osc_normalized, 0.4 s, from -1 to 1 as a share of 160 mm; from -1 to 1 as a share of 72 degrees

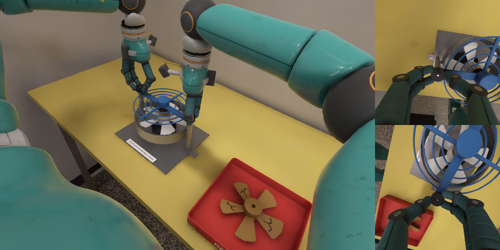R 444 143 141, 0 -1 -100, 86 50 0, 16, tips 0 -19 145, 12 16 146, -12 14 146. L 440 345 141, 0 0 -100, 11 -99 0, 16, tips 0 20 145, 12 -15 146, -12 -13 146. Base. Camera 111 -101 488, 58 44 -68, 65 -76 7

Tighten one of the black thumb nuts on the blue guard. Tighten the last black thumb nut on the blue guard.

[0.003, -0.003, -0.001, 0.003, 0.002, -0.612, 0.97, 0.000, 0.000, 0.000, 0.000, 0.000, 0.000, 0.000, 0.000, 0.000, -0.002, -0.001, 0.000, 0.004, -0.004, -0.612, 0.98, 0.000, 0.000, 0.000, 0.000, 0.000, 0.000, 0.000, 0.000, 0.000, 0.000, 0.000, 0.000]
